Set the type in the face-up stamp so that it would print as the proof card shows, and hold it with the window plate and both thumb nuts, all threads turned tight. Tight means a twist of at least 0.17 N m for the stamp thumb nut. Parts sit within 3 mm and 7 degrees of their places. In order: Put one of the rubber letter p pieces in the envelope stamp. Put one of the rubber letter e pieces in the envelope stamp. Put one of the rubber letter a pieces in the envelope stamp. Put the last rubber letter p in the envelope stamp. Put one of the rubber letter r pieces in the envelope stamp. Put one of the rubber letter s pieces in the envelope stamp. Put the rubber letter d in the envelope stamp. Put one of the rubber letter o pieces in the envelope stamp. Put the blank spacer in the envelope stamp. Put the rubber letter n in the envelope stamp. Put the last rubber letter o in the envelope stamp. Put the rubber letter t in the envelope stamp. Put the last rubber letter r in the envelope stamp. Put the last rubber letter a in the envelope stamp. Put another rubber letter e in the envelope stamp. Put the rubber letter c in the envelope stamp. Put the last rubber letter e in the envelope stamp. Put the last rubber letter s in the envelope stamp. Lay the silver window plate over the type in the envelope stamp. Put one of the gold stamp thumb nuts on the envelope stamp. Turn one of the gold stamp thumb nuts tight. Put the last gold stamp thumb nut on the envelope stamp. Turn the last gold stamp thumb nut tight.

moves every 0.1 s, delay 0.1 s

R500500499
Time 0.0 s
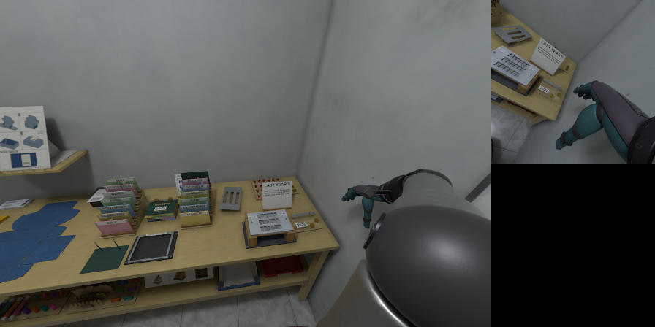C533 R597614351500600500491500600096t515488623i521606624m504606625r487607622l472604602e542537266

Rm500498500
Ri498500500m500481499r500489501l500498501
Ri496500500m500456485r500458494l502476507
Ri495500500m502445462r502437467l506446496
Rm502459456r503449447l507439468
Ri498500500m502482469r502477457l505461455
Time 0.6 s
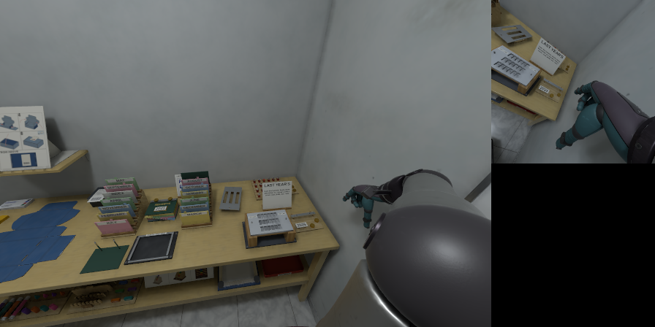C533 R597614351500600500491500600073t515488623i516605624m505548591r489543591l477550598e542537266

Rl501489465
Rm500499494r500500496l500500486
Rt500501500i500499500m500500495r500501495l500501493
R494500505500499500500t500512501i500489501
R485500515500497500500t500514501i500488501
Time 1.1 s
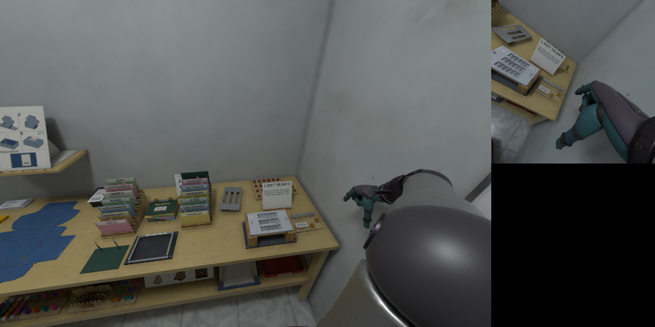C533 R597614351500600500491500600066t515491624i516601625m506543574r490540567l478539560e542537266

R473501528500494500500t500515501i500485501
R462502539500492500500t500513500i500486500
R455503546500490500500t500513500i500487500
R450503550500489500500t500513500i500488500
R449503552500489500500t500512500i500488500
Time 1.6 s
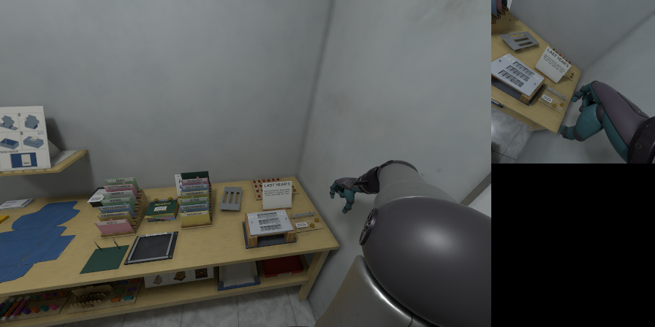C533 R584615365500600500481500598033t515514624i516579625m506543574r490540566l478539559e543538270

R448502552501489500500t500510500i500488500
R448503552501489500500t500509500i500489500
R448503552501488500500t500508500i499495500
R448503552500488500500t500503500i499496500
R448503552500489500500t500504500
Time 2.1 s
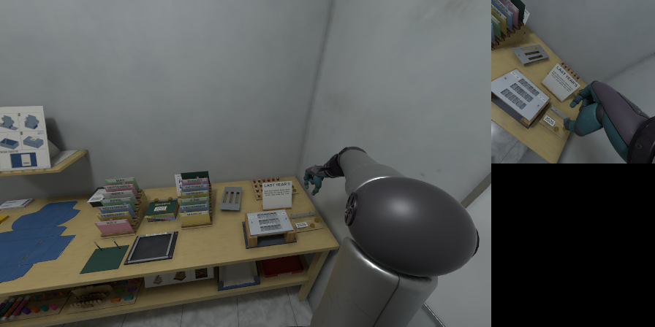C533 R564616385500600500466501594013t515527625i515566626m506543574r490540566l478539559e544540281

R448503552500489500500t500506498i501492498r500500499
R448502552501489500500t500501500i500499500r501500500
R448502552501489501500t499500500i500501500r501500500
R448502552501489501500t500498501r500500501
R449503552501489501500r499500500
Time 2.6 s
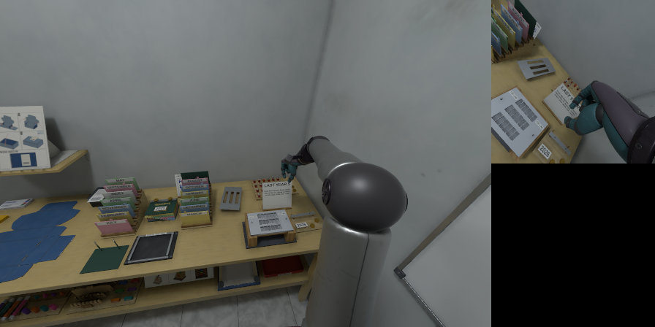C533 R543617405500600499452501588010t515529624i515564625m506543574r491540566l478539559e544546298

R448503552501489500500
R449503551501489500500
R450503550501489500500
R455502545500490500500
R463502537500492500500
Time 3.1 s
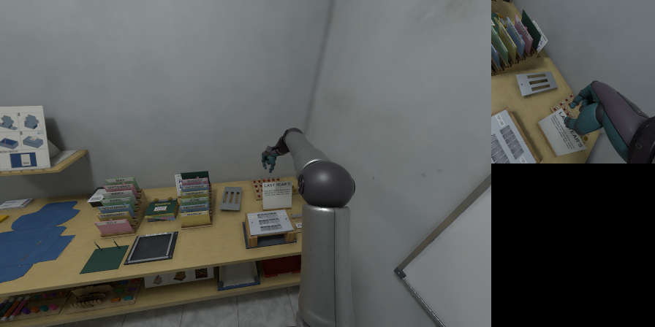C533 R524619424500600500440500580010t515528625i515564625m506543574r490540566l478539559e540558316

R474501525500494500500
hold
hold
hold
hold
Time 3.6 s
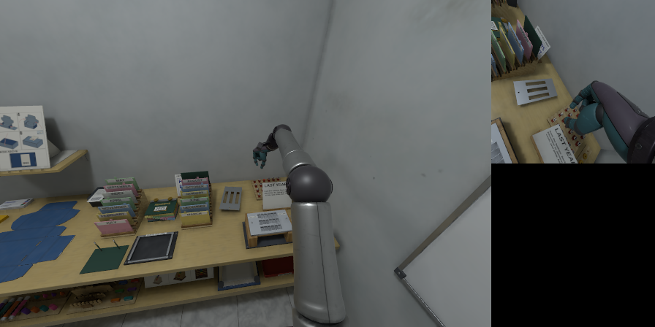C533 R517619430500600500436501577010t515529625i515564625m506543574r490540566l478539559e538565323

hold
hold
hold
hold
R502498499
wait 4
B504499500
B515498500
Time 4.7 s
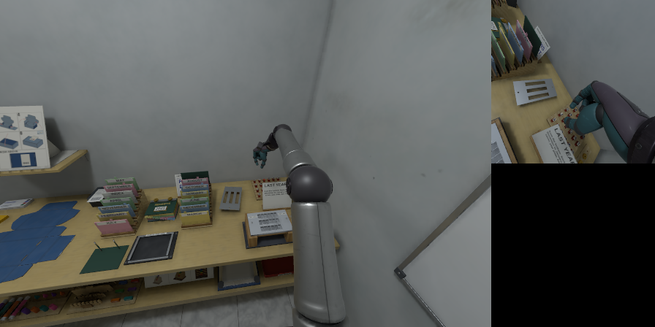C533 R517619430500600500436501577010t515529625i515564625m506543574r490540566l478539559e538565324

B530496500
B544494500
B553492500
B555492499
B552492499
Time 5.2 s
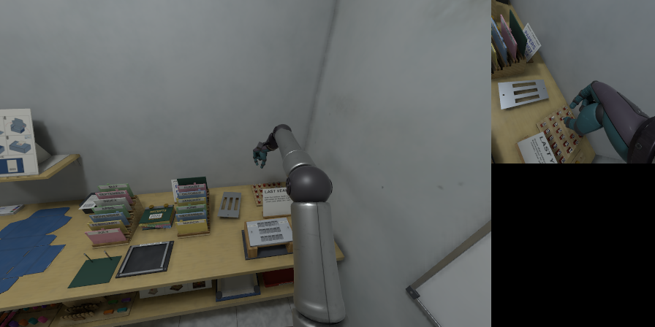C533 R517619431501600500436501577010t515528625i515564625m506543574r490540566l478539559e538565326

B544494500
R500497496 B532496500
B517498500
hold
hold
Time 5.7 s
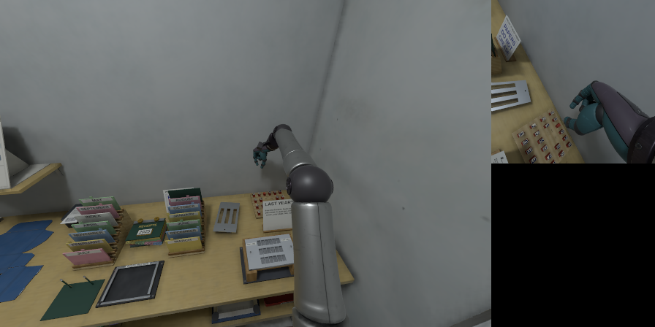C533 R517619430500600499436501577010t515528625i515564625m506543574r490540566l478539559e538564321

hold
hold
hold
hold
hold
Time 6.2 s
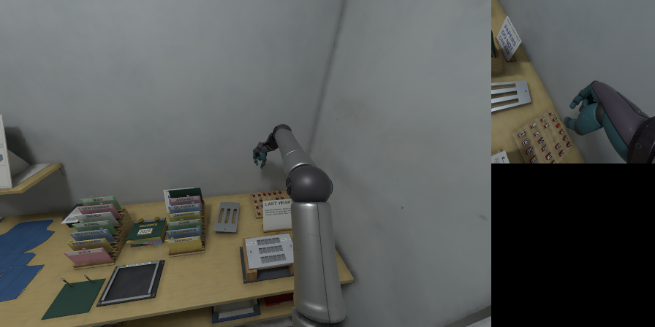C533 R517619430500600500436501577010t515528625i515564625m506543574r490540566l478539559e538565323

R501500499500501500500
R505506499500508499500
R510514500500516498500
R516524501499527498500
R520531501499534497500
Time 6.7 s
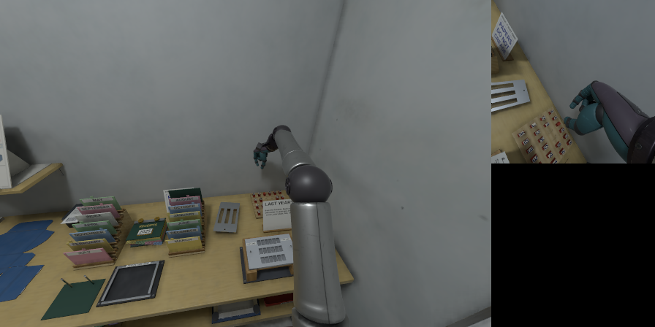C533 R518621431502600499443502582010t515528625i515564625m506543574r490540566l478539559e536563321

R522536502499539496500
R524538501499542496500
R524539501499543496500
R525540501500543495500
R525540501499543495500
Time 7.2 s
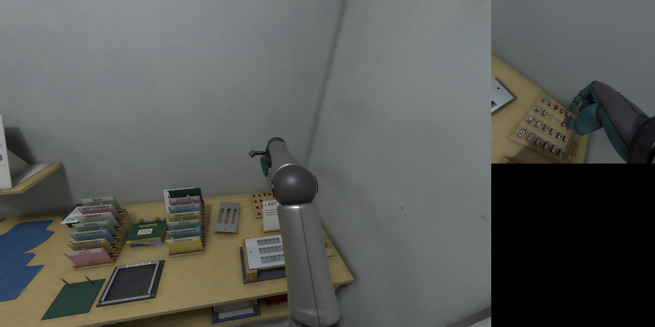C533 R527636432504600495492505600010t515528625i515564625m506543574r490540566l478539559e524564321

R525540500499543495500
R525540500499543495500
R525541499499543495500
R525542499499543495500
R525542497499543495500
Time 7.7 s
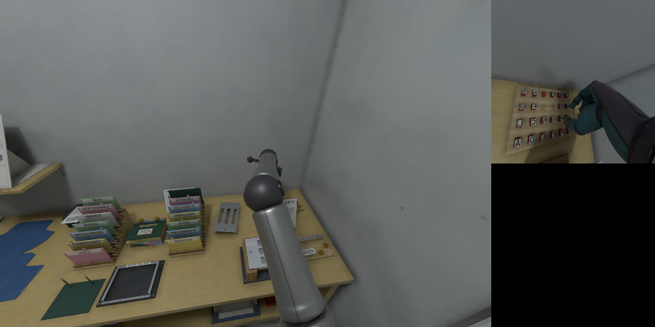C533 R537652432506599490547506588010t515528625i515564625m506543574r490540566l478539559e509578327

R525542496500543495500
R527541492499543495500
R529540485499543495500
R531540478499542496500
R530540472499536496500
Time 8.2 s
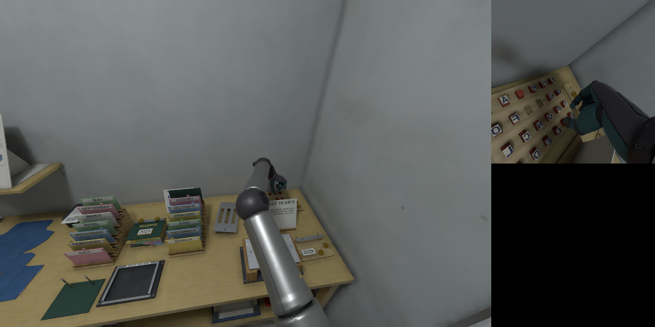C533 R547668429505599485588503548010t515528625i515564625m506543574r490540566l478539559e507598336

R526540470499529497500e500531508
R519538475499519498500e499524506
R511534484e499520504
R505524492e500514503
hold
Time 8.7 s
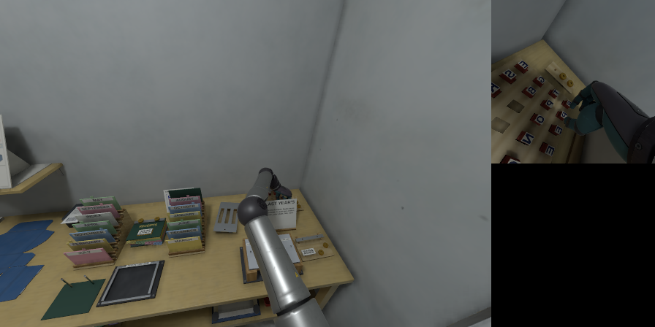C533 R554683421503598483598500518010t515528625i515564625m506543574r490540566l478539559e506607338

hold
hold
hold
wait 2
R500502497
R500504496501499500500
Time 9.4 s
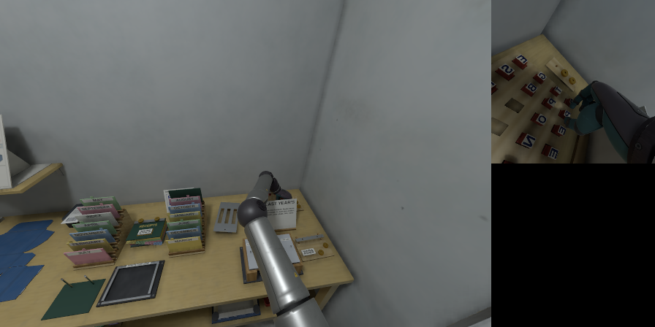C533 R555685420503598483598500518010t515528625i515564625m506543574r490540566l478539559e506608339

R499507496
R500508497
R500509498500499500500
R500509498t500506500i500496500
R500507499
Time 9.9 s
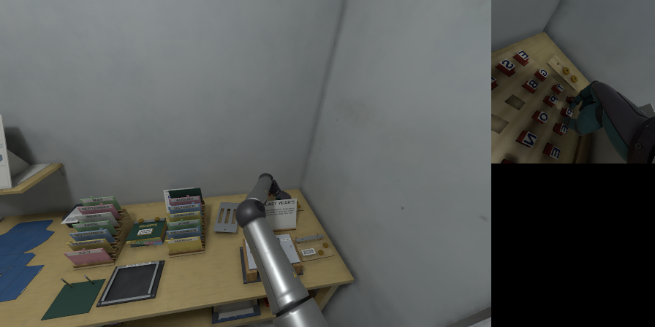C533 R554688419504599483598500519009t515530625i515563625m506543574r490540566l478539559e505608338

Ri500496500
R501502499t500504499i500497499
Rt500508497i501492497m500500498r500500498l501501498
Rt501513496i502488496m500500497r500500497
Rt501513496i502488496m500500497l501501497
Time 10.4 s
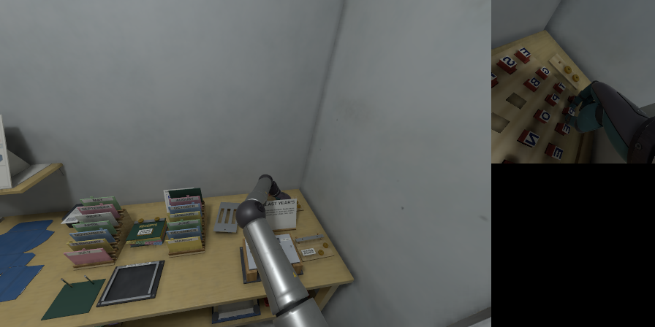C533 R554690419504598483598500519002t515535624i516559625m506544572r490540564l479539558e505609338

Rm500500497r500500497
Rm500500497r500500497l501500498
Rm500500497l500500498
Rm500500497r500500497l500500498
hold
R501501499t502513496m500500497r500501497l500501498
hold
Rm500500497r500501498l500501498
hold
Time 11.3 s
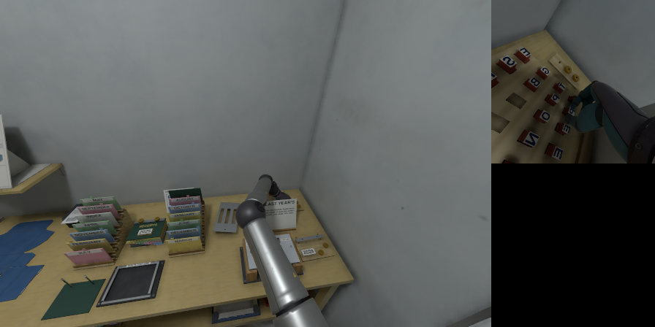C533 R554690419504598483598500519001t515535624i516559625m506544564r490541558l478541552e505609339

Rm500501498r500501498l500501499
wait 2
R501489499
R500476499
R499460501
R496449504
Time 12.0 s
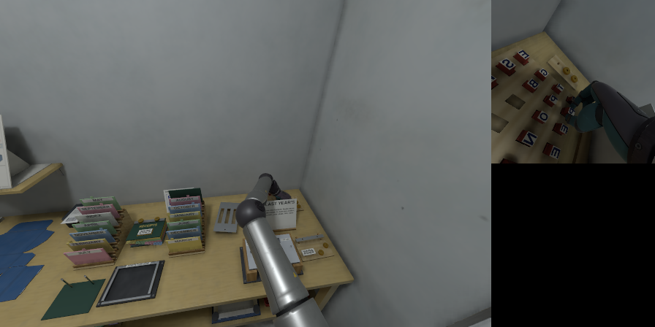C533 R554685419504599483598500519002t515535624i516559625m506545563r490542556l478542551e505606338

R492442510
R487437515
R483434513
R480433505
R479437488500501500500
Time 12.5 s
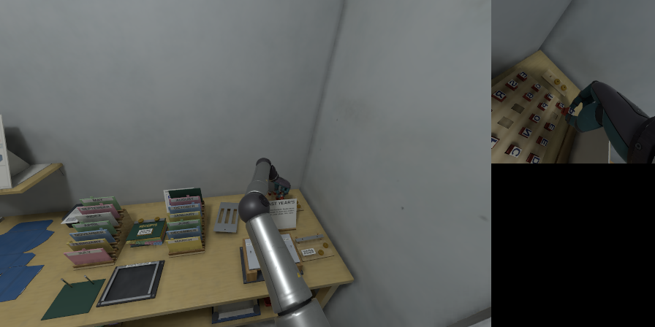C533 R549661424504598483598500519002t515535624i516559625m506545563r490542556l478542551e508598337

R478442472
R479450456500502501500e466454462
R481458445
R483467438500502500500
R485475433
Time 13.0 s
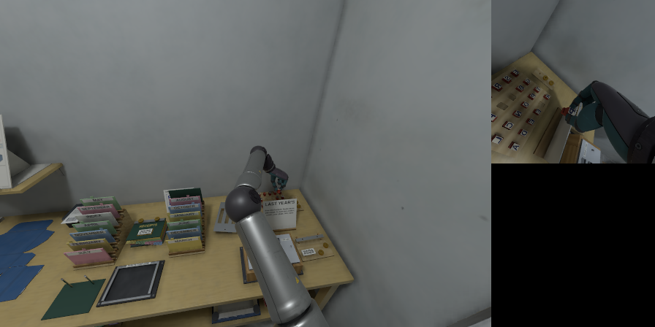C533 R541642409503599484598500517002t515535624i516559625m506545563r490542556l478542551e497581323

R486486430500502500500
R489497429
R491512430
R494524433499501500500
R497535437
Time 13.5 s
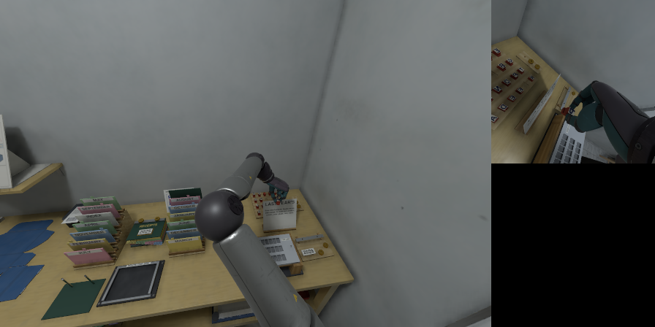C533 R537642383503599484599500516002t515535624i516559625m506545563r490542556l478542551e487567301

R500542441
R501546445
R501547449
R501543461
R501537475
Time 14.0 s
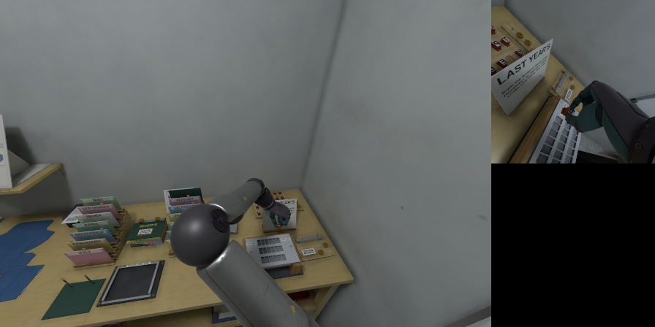C533 R537659363503599483599500515002t515535624i516559625m506545563r490542556l478542551e482565291

R502525487
hold
hold
hold
hold
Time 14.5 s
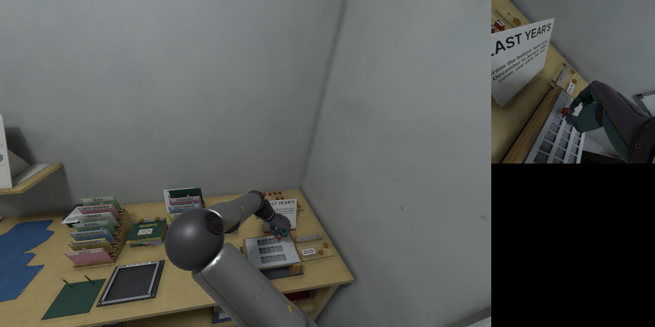C533 R537665360503599483599500515002t515535624i516559625m506545563r490542556l478542551e480567291

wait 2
R501503500500500499500
R501506500
R500509500
R500510500
R501509499
R501508499
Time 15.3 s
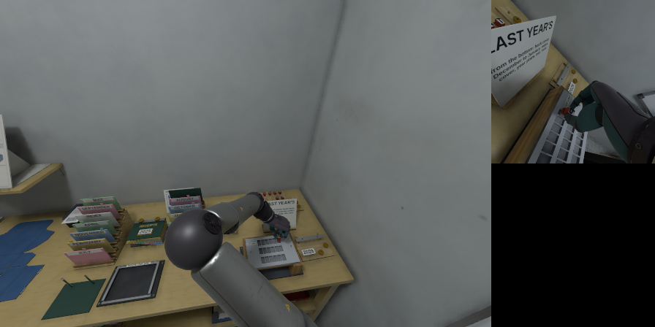C533 R537668360504599483599499515002t515535624i516559625m506545563r490542556l478542551e479569293

R501507499
R501506499
R501505499
R501504499
R501503499
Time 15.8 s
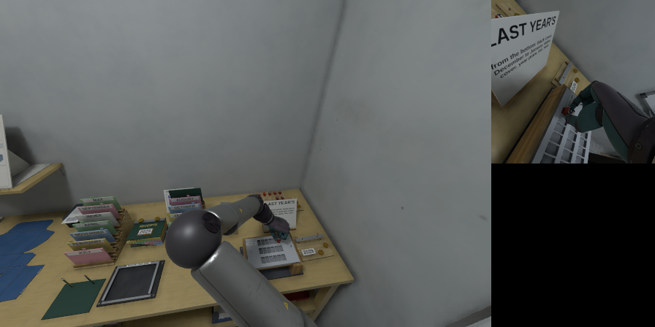C533 R537671360504599483599499515002t515535624i516559625m506545563r490542556l478542551e478571294

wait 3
Rt501510497i501491497r500501500
Rt500503499i500497499
Rt500499500i500501500r500499500
Rt500497500i500503500r500499500
Rt500497500i500503500
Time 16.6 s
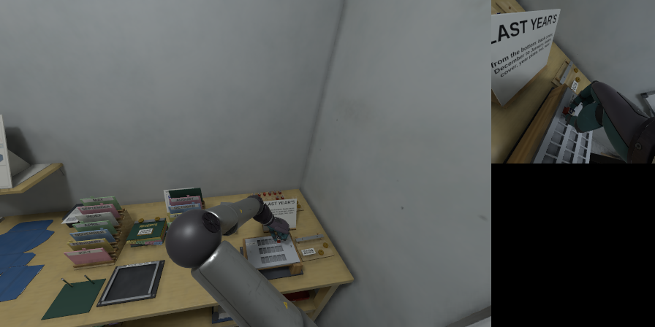C533 R537671360504599483599499515004t515534624i516561625m506545563r490542556l478542551e478571294

hold
Rt500497500m500499503r500499502l500499502
Rm500498504r500499504
R501498499t500498500i499501500m500499507l501498505
R501488499r500500506l500499504
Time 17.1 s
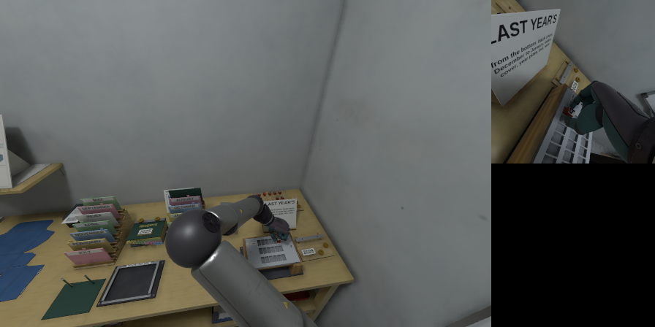C533 R537671360504599483599499515009t515530624i516564625m506543566r490541559l478541553e478571294

R502475501l500500503
R505463510m500500502r500500504l500500502
R508455522m500500502
R512452534m500500502r500500502l501499503
R516452544m500500502l501500501
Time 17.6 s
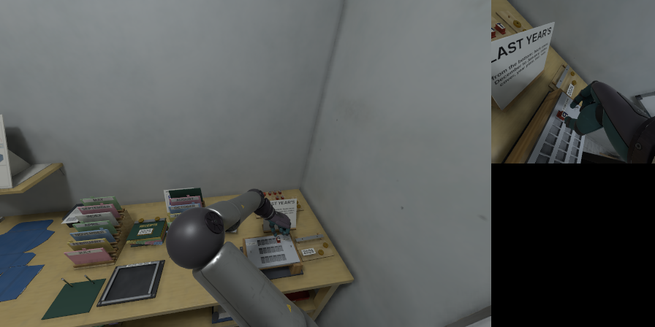C533 R538661364504599483599499515010t515529624i515565625m506543571r490540565l478540558e482566293

R517455551m500500502l501500501
R517459556m500500502l500500501
R514467561
R511476565
R507488568
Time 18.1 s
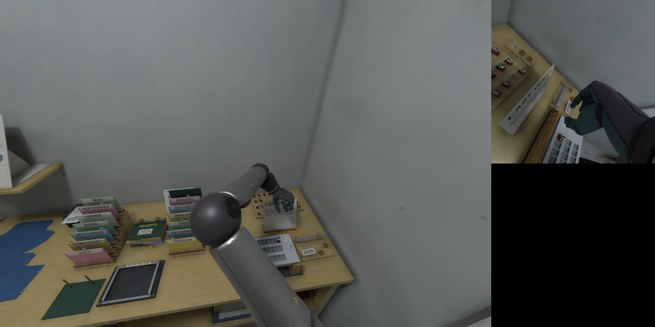C533 R543645384504598483599499515009t515529624i515565625m507543574r490540566l479539560e490569307

R504499569500499500500
R500510569
R497519568
R496527566501499501500
R497535560
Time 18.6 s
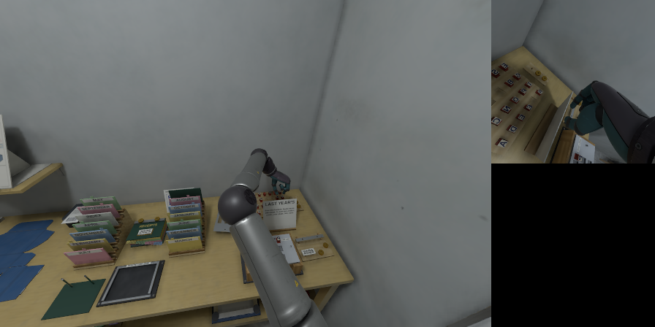C533 R543646411504598482599498516009t515529624i515565625m507543574r490540566l478539560e500586328

R500546544501498501500
R503555525
R507560502e496529508
R509560485
R508556478
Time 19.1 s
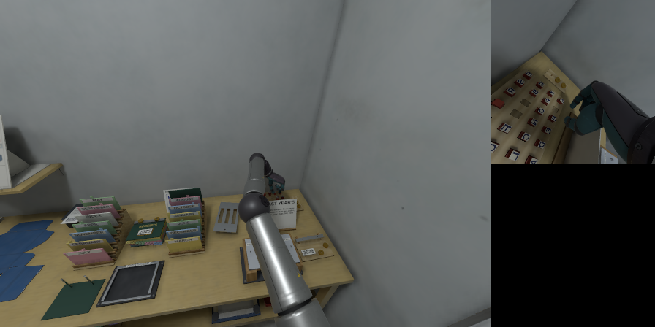C533 R543665424504598482598499517009t515529624i515565625m507543574r490540566l478539560e505602337

R507551479
R505543486
R503535492500500501500
R502523496
hold
